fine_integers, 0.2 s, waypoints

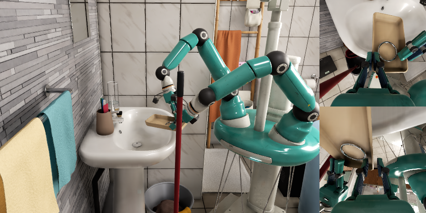R 391 -271 107, 0 49 -87, -93 -32 -18, 24. L 489 -221 110, 9 -67 -73, -93 -32 18, 3. Camera 1302 481 604, -67 -65 -35, -70 72 1
39144,-27082,10737,-22232,15142,3963,2368,48878,-22126,10960,20836,-13882,6480,284

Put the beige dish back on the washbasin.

39273,-27115,10654,-22228,15147,3947,2367,48862,-22031,11040,20825,-13867,6492,14
